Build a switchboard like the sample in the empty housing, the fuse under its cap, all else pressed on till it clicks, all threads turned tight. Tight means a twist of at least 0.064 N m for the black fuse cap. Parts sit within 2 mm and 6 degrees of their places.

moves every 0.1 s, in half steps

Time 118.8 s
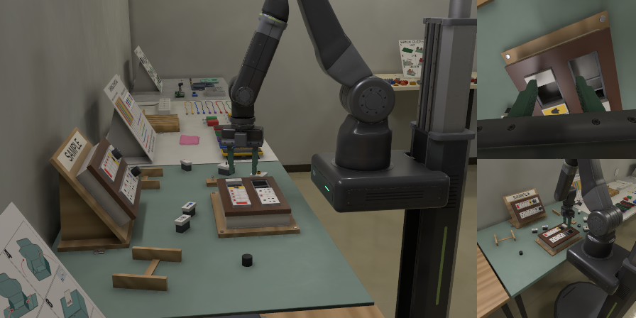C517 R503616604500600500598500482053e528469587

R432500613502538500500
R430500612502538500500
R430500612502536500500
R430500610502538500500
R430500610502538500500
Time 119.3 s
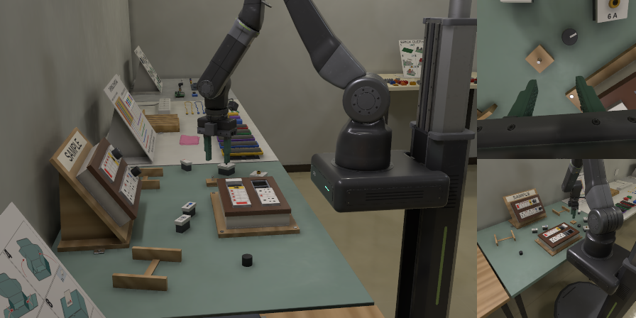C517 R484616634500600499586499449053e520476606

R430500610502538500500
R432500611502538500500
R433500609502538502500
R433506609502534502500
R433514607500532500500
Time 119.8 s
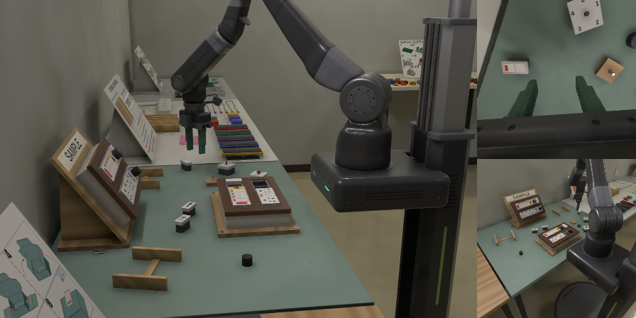C517 R467617661500600500566500425053e513487623

R443526592500526500500
R458536567502514502500
R477530540502506502500
R492514515
hold
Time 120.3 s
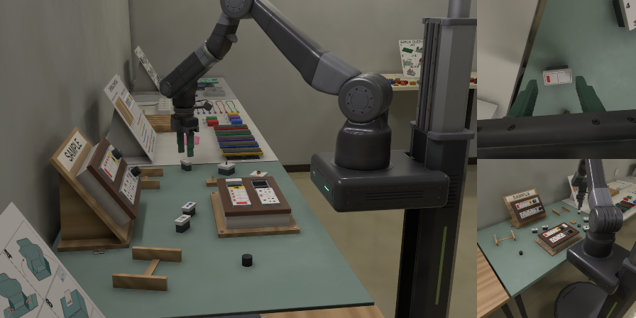C517 R457624677500600499556499417053e506500633

R502498496
hold
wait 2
R502496496
hold
hold
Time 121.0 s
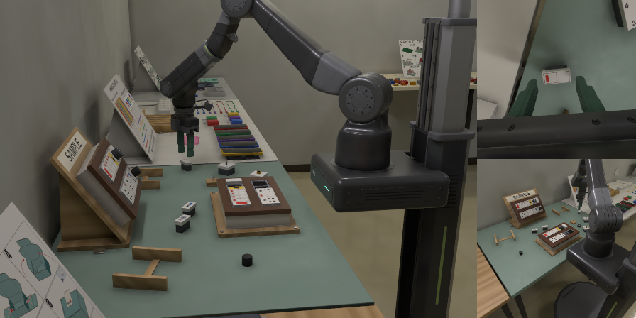C517 R457624677500600500556500417053e506500633

hold
R502512498500498500500
R500526496500496500500
R500532498
R500526498502498500460
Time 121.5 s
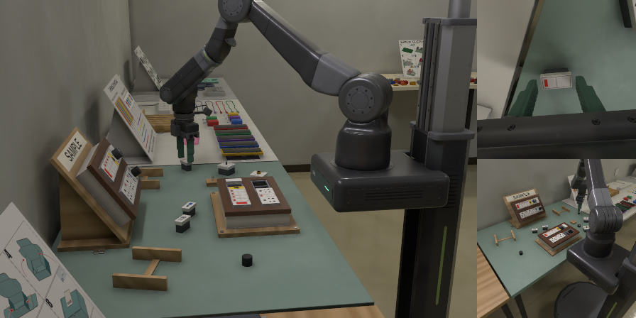C517 R457629677500600500558500418053e504503633

R502514498502500500460
R502502498500500500460
hold
R502498498500500500460
R502498498500500500490
R502494498500500500490
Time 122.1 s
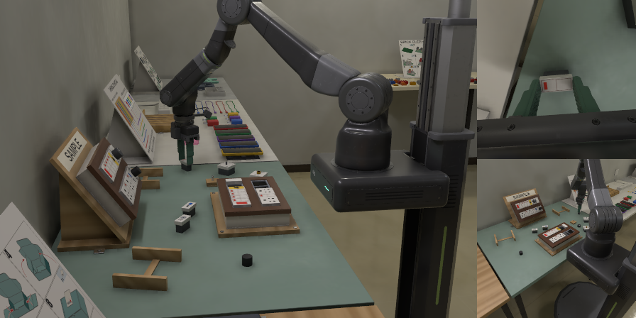C517 R457631677500600500558500418044e504504634

R502476498500500500490
R504450497
R510420487500496500500
R519408472500490500500
R542432439500480500500
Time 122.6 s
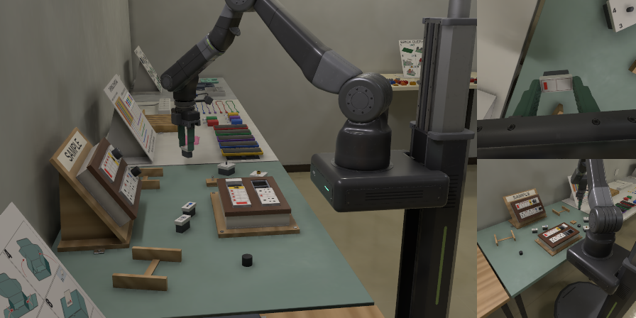C517 R459616674500600500561500420044e510493629

R563468409500470500500
R573490394500464500500
R575496392500462500500
R575498392498462500500
R575498392498462500500
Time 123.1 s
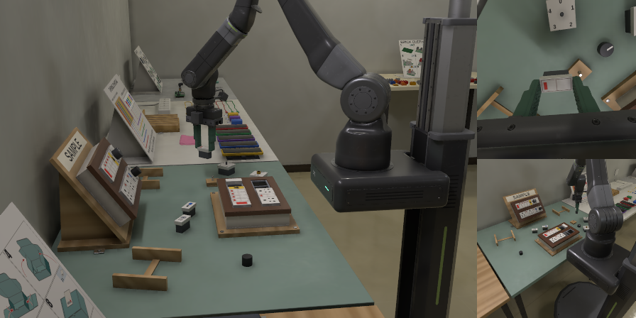C517 R475612650500600501581501441044e520478614

R573498392500462500500
R576498390500462498500
R576498390498462498500
R575500392498462500500
R575500394498462500500
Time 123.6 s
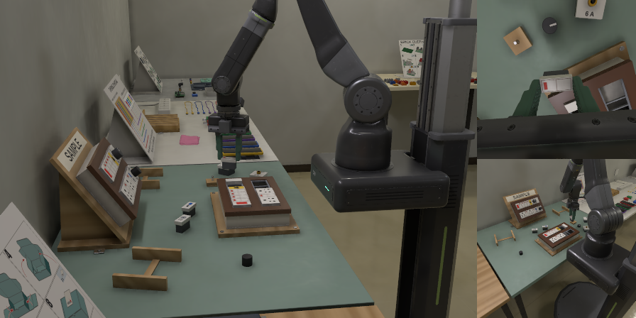C517 R497612619500600500597500476044e529469598

R575498392500462500500
R573500392500464500500
R571502396498466500500
R559506414498472500500
R544508437498482500500
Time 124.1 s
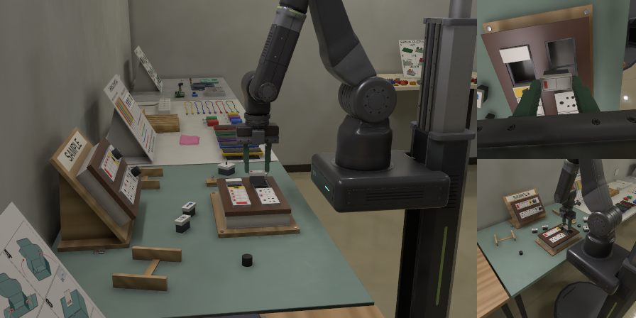C517 R515613592499600501600500508044e537465580

R522506466498492500500
R507502489
hold
hold
hold
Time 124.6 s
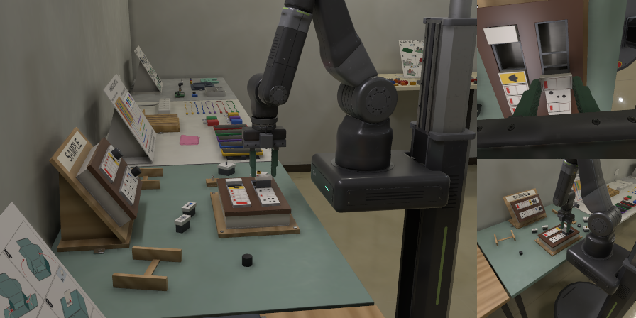C517 R518613587500600500599500512044e537465576

hold
R498500502
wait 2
R502500500
hold
R502502500
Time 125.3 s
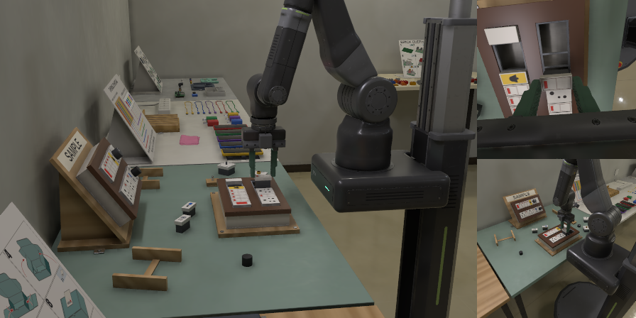C517 R518614588500600500599500511044e537465576

R500510502
R500518502
R502522502
R502520500
R502518500
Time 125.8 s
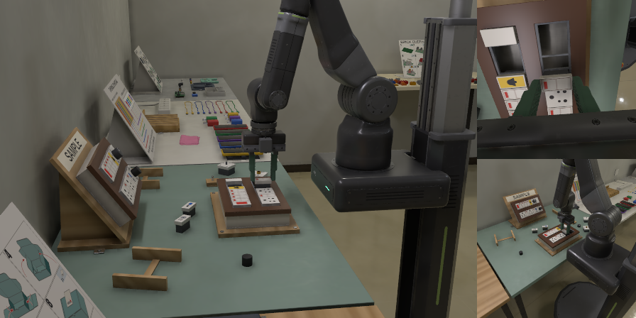C517 R518617588499600500599501511045e533467575

hold
hold
R500504502
R500496502
R500494502
R502494500
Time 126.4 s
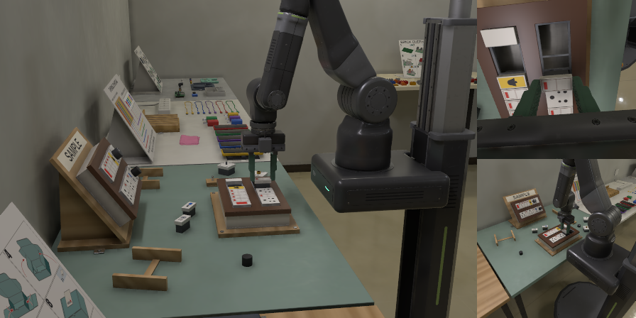C517 R518616588500600500599500511044e533467576

hold
hold
R500500500
R500502500
R500510498
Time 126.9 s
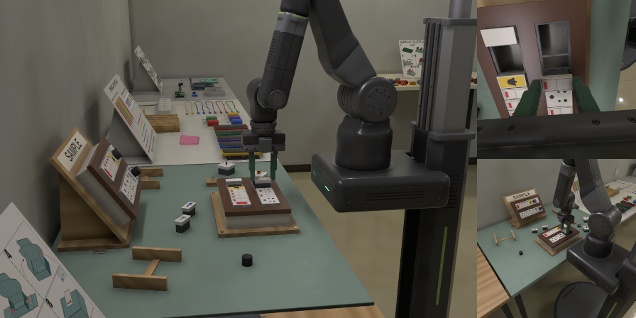C517 R518616588500600500599500511044e533467575

R502516500
R500514500
hold
R500502500500500500500
hold
hold
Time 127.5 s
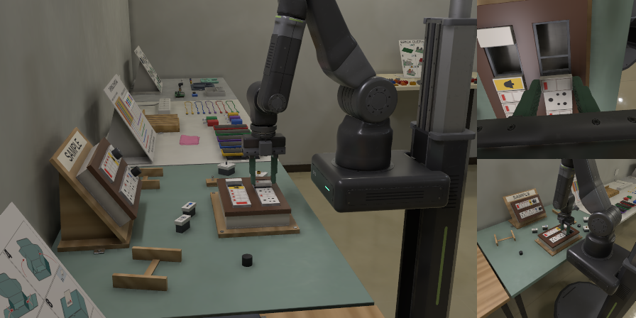C517 R518618588500600500599500512044e530469574

R500512500
R500522500
R500528500
R500526500
R500522500
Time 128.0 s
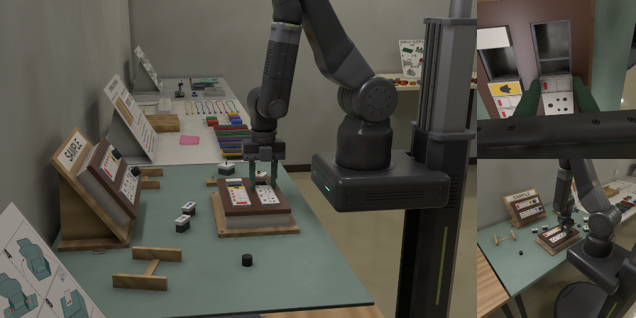C517 R518622588500600500599500512044e525473573

hold
R500508500
R500500500
R500498500
hold
hold
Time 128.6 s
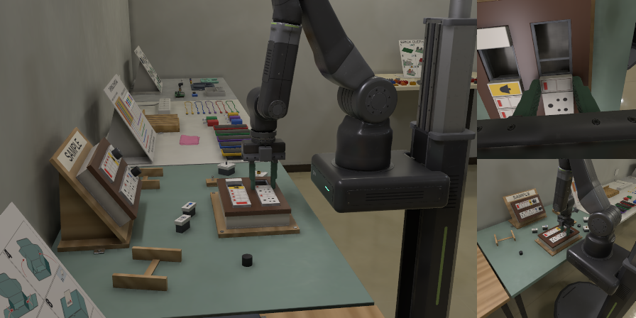C517 R518622588500600500599500511044e525473573

R500498500500500500510
R500498500500500500509
hold
hold
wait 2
R502492500
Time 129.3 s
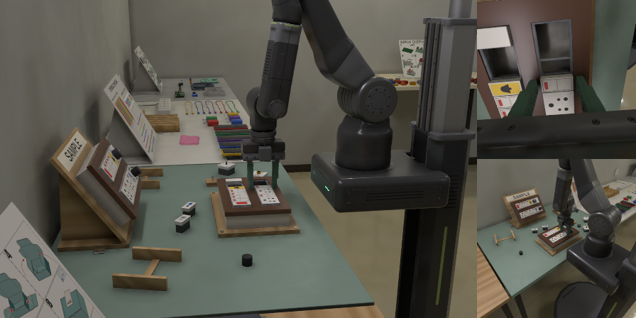C517 R518622588500600500599500512053e526472573

R502480500
R480474496500486500500
R445476487500460500500
R414482482500438500500
R396492477500426500500
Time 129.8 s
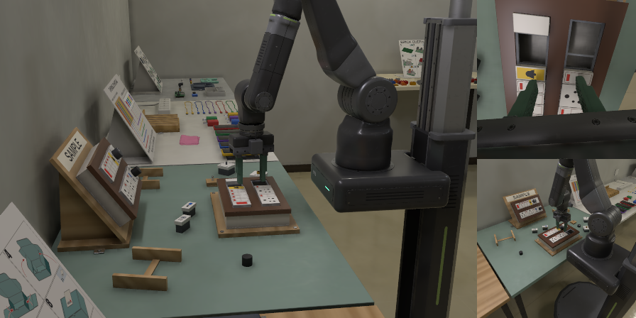C517 R507617585500600500593500537053e530469575

R390500475500420500500
R390502473500420500500
R392508475500426500500
R394520475500434500500
R412530479500452500500
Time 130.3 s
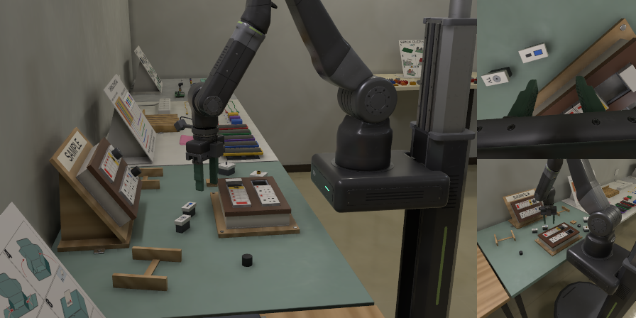C517 R478619578501600500548499588053e519477573

R437532484500474502500
R465526492500488502500
hold
hold
R502498500
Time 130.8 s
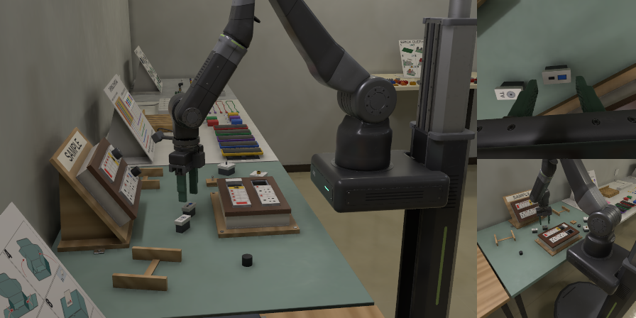C517 R469624576500600500536500593053e512484571

hold
R500506500
R502520500
R502530500
R502530500
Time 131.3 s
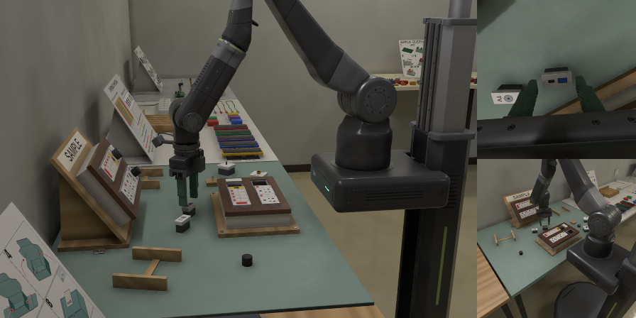C517 R469628576500600500536500593053e510486570

R502520502500500500460
R502508502500500500460
R502500500498500502460
hold
R502500500500500500500
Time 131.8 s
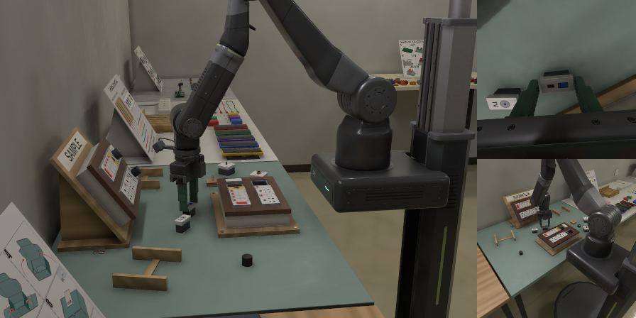C517 R469631576500600500536501593045e508488570

R500500500500500500490
R500486500500500500490
R502464500500500500490
R506436503500496500500
R513414506500486500500
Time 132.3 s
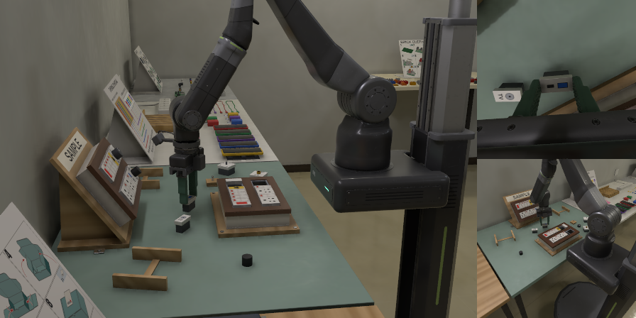C517 R469626576500600500536500593044e512483571

R531420512500462500500
R556452519500432500500
R572480525500410500500
R577494527502402498500
R579498528502402498500
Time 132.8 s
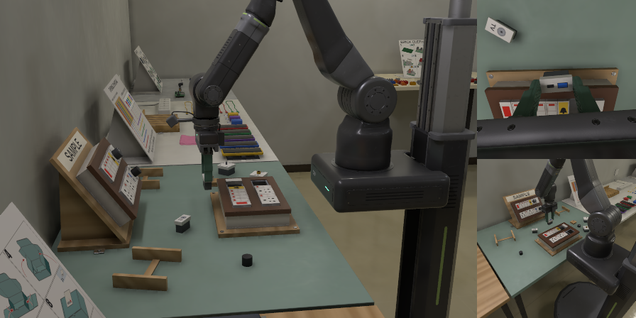C517 R483612581500600500473500596044e526472576

R579500528500402500500
R579500528500402500500
R579498528500400500500
R579498528500400500500
R579500528500402500500
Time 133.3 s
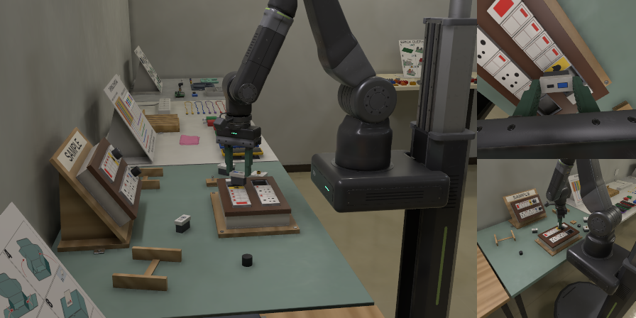C517 R502612588500600500411500546044e534466579

R574504525500416500500
R562508522500438498500
R542508515502462498500
R521504507
R506500501500496500500
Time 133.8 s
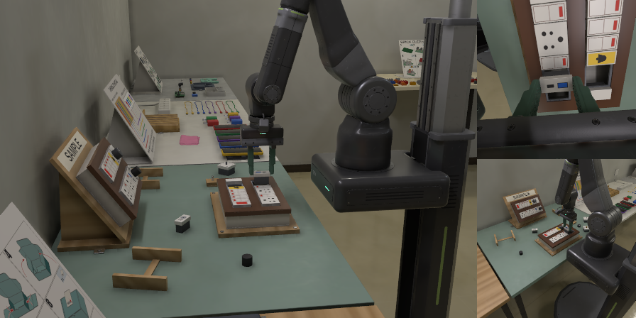C517 R517614593500600500401500489044e536465580

hold
hold
hold
hold
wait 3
R502508502
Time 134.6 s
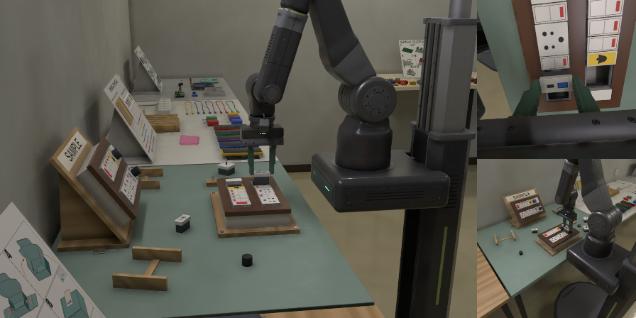C517 R517614593500600500401500488044e536465580

R504518502
R502524500
R500522500
R500512500
hold
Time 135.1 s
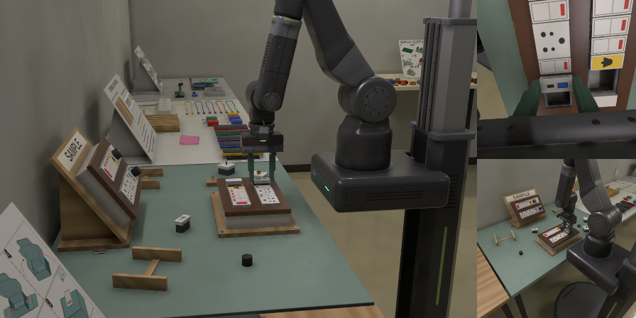C517 R517618593500600500401500489044e529469579

R502500500
hold
R502502500
R502512500
R502522500
R502526500
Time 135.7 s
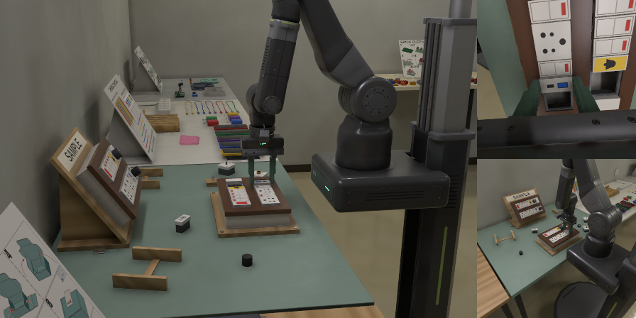C517 R517621593500600500401500489044e526471579

R502524500
R500522500
hold
R500506500
R500498500
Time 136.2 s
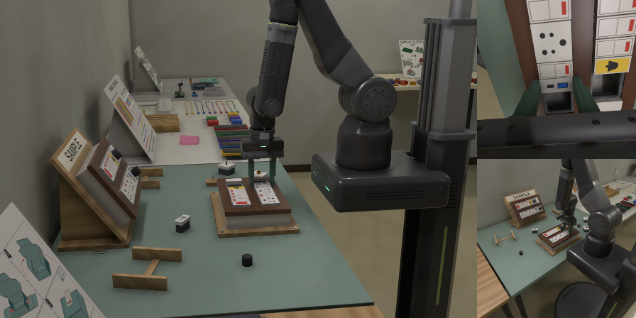C517 R517622593500600500401500489044e524473578

hold
hold
R502498500500500500510
R502498500500500500509
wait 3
R500498500
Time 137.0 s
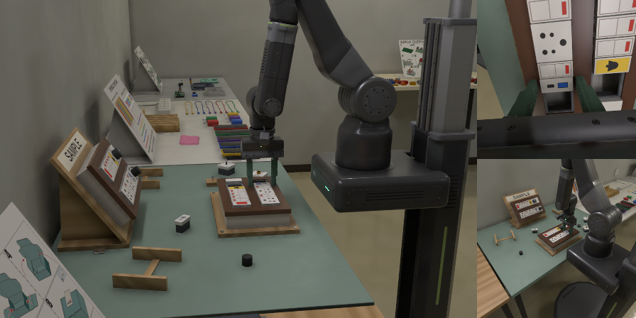C517 R518622593500600500401500488053e524472578

R500496500
R502486500
R499476506500506500500
R488474537500536502500
R475478574500570500500
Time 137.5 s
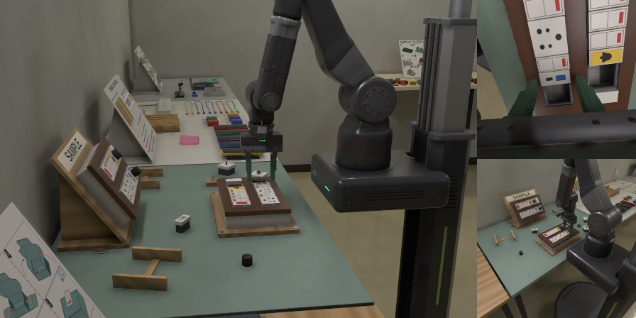C517 R516618596500600500400500499053e529469582

R468488597500592500500
R463494604500602500500
R463498606500606500500
R463500606502606500500
R463502606502604498500
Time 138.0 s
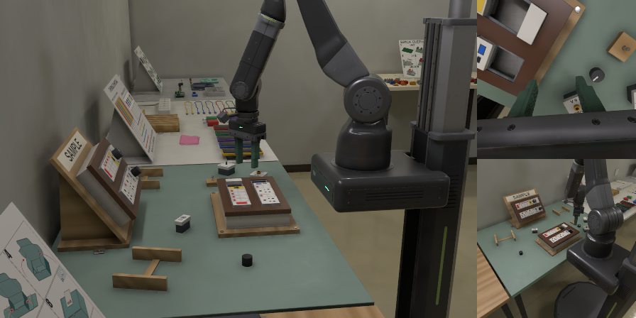C517 R508616620500600499431501573053e528470603

R463500606502604498500
R463500608502606500500
R463502608502604500500
R463512608502598500500
R463522606502588500500
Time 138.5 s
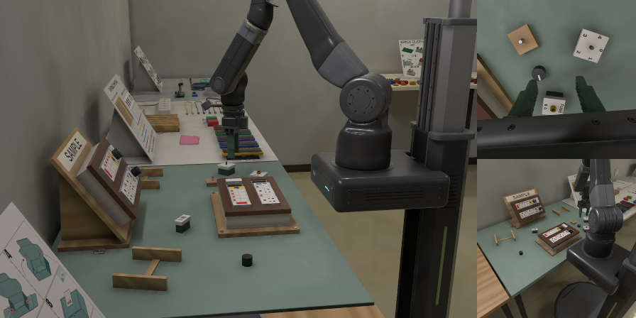C517 R497617652500600500529500596053e524476621

R472532585502560500500
R481534556502530500500
R491522525
R499506508500502502500
hold
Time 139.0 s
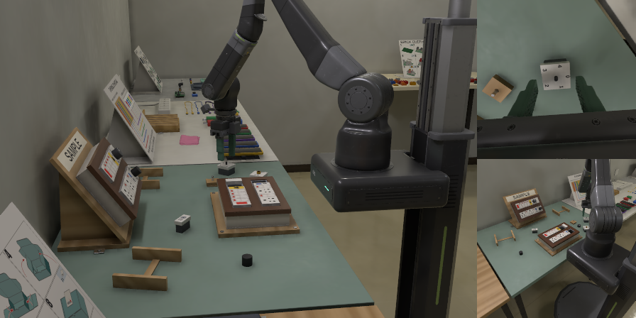C517 R492624666500600500555500583053e520484630

R502498498
hold
hold
R500498496
hold
hold
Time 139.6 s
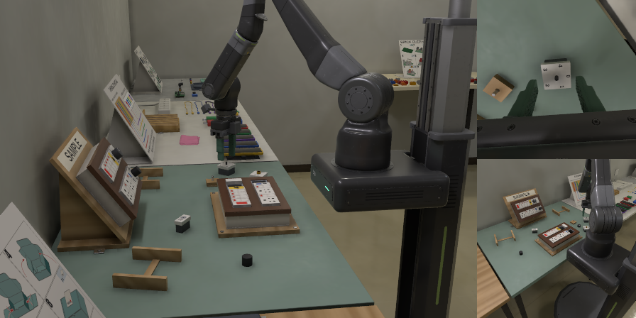C517 R492624666500600500555501583053e520484630

R502498498
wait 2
R500512498
R500526500
R500532500
R502526498502500500460
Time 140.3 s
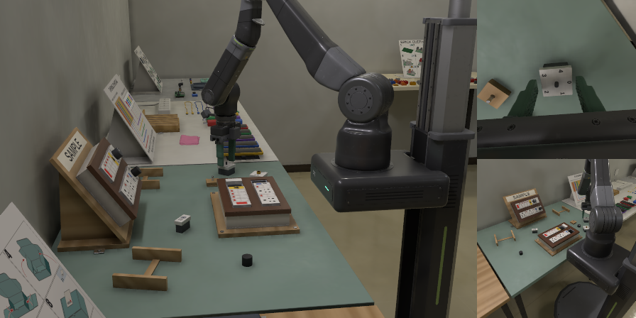C517 R491629666500600500555500583053e517488632

R502514498502500500460
R502504498500500500460
hold
R502500498500500500490
R502500498500500500490
R502496498500500500490
R502476498
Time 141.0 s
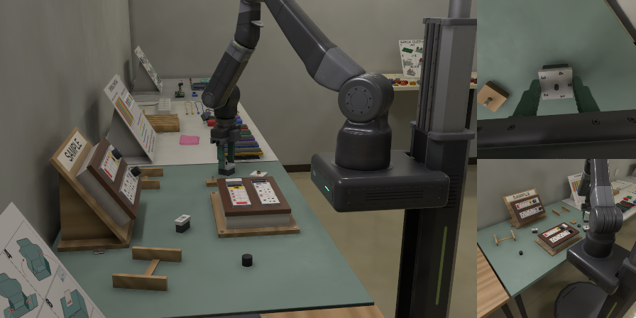C517 R491631666500600500555500583044e516489632

R500450496500498500500
R502420486500488500500
R506406468500472500500
R510432435500440500500
R512470401500410500500
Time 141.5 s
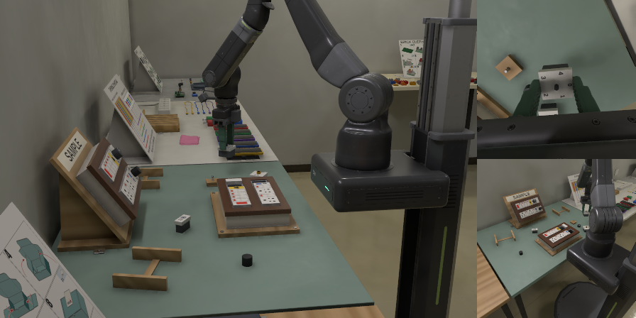C517 R492614661500600500542500591044e526476622

R512492387500396500500
R514496385500392500500
R516498385498392500500
R514498385498392500500
R514500385500392500500
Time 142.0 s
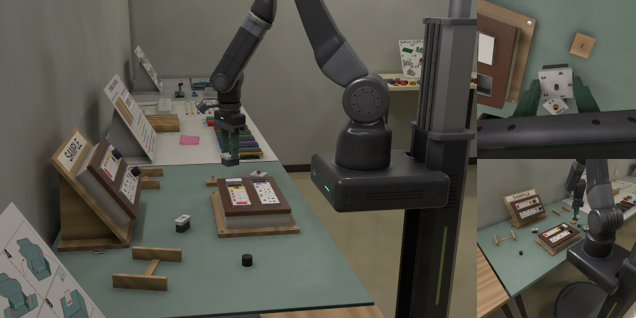C517 R495612631500600500449500586044e528470604

R514500385500392500500
R514500383498394500500
R514500387498398500500
R512504403498418500500
R509508427498444500500
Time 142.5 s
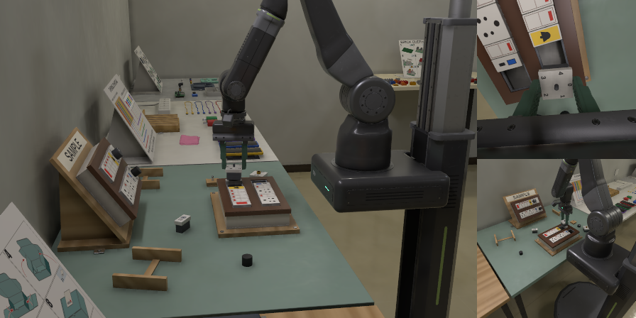C517 R498612601500600501400500507044e530468585

R505506458498472500500
R502502486
hold
hold
hold
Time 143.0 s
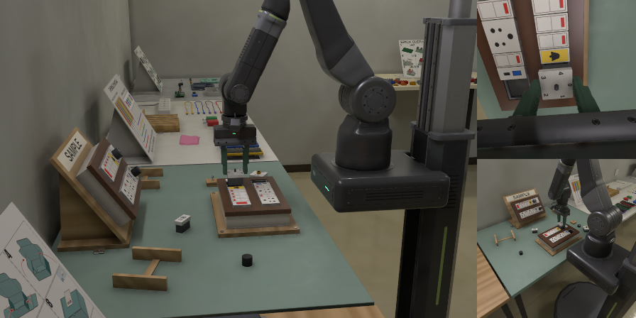C517 R499613594500600500401500488044e530468582

hold
hold
R502500502
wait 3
R502508500
R502518500
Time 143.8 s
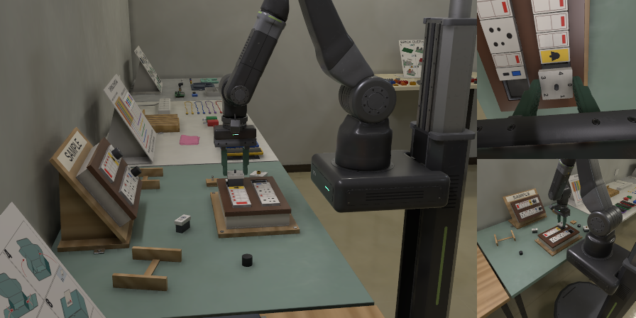C517 R499615594500600500401500489044e529469582

R500522500
R502520500
R502512500
hold
hold
hold
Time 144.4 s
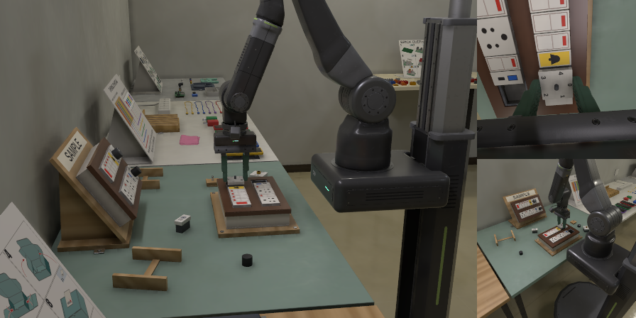C517 R499619594500600500401500489044e524472581

R502510498
R502520498
R500524500
R500522500
R502516500
